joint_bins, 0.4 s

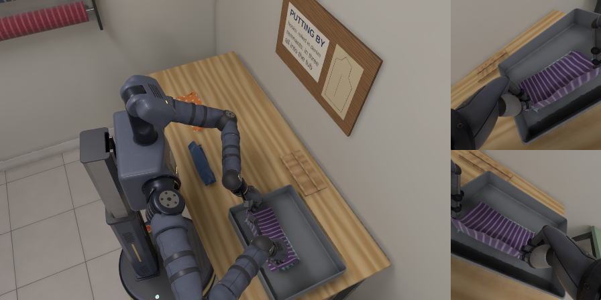R joints 70 87 -91 125 64 -48 43, 410 -328 108, -19 11 -97, 98 12 -18, 0, tips 14 42 125, 22 48 125, 3 47 125, -12 47 122, -28 49 109. L joints 67 -2 -90 103 40 -98 110, 391 -145 110, -16 -16 -97, -98 -11 18, 0, tips 13 -46 124, 22 -49 125, 8 -54 129, -12 -43 120, -28 -49 109. Torso joints 700. Base. Camera 109 -787 1414, 16 59 -79, 97 -25 1

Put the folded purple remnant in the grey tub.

123 121 125 119 131 129 126 0 128 128 128 128 128 128 128 128 128 128 128 128 128 128 128 120 131 127 123 127 138 125 0 128 128 128 128 128 128 128 128 128 128 128 128 128 128 128 128 128 128 128
